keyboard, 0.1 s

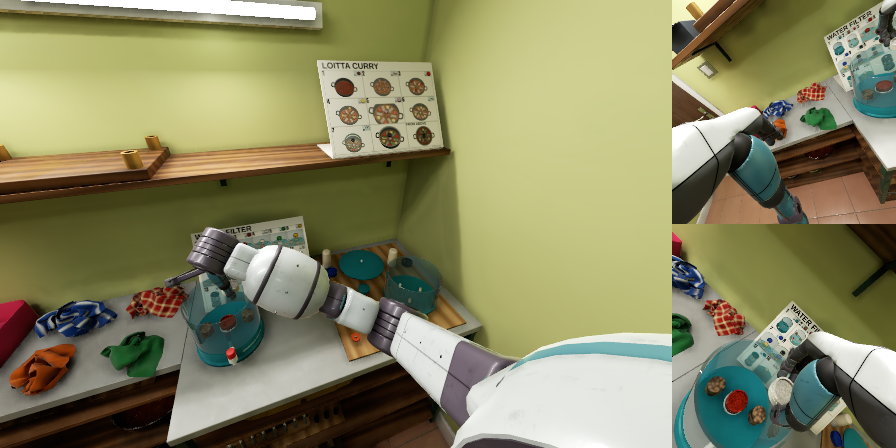R -319 534 531, 6 99 11, -49 -7 87, 43, tips 21 24 153, 33 87 155, 9 88 154. L -589 476 132, 0 100 0, 55 0 -84, 119, tips 21 13 152, 30 -130 154, 6 -130 154. Base. Head -33 31. Camera 762, 0 52 86, 100 0 0

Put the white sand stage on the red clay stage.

R> a8 f14 s3 q1 x15
